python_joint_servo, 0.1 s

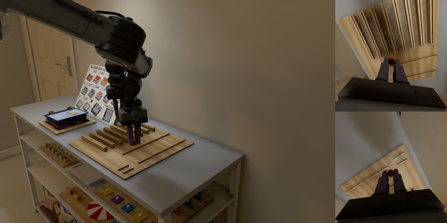R joints 64 12 -98 77 -71 -22 64, 428 -32 117, 0 0 -100, -100 0 0, 17. L joints 62 37 -90 94 -74 -23 48, 431 190 151, 0 0 -100, 100 -9 0, 17. Torso joints 629. Base. Camera 187 -909 555, 37 86 -34, 92 -40 -1
right.servo_j([1.108, 0.208, -1.712, 1.346, -1.233, -0.384, 1.108])
right.gripper.move(0.017)
left.servo_j([1.086, 0.653, -1.576, 1.640, -1.284, -0.400, 0.843])
left.gripper.move(0.017)
torso.move(0.629)
base.move(0.000, 0.000, 0.000)

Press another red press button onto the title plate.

right.servo_j([1.106, 0.201, -1.712, 1.342, -1.231, -0.384, 1.110])
right.gripper.move(0.012)
left.servo_j([1.086, 0.660, -1.576, 1.645, -1.285, -0.400, 0.841])
left.gripper.move(0.012)
base.move(-0.001, 0.005, 0.008)
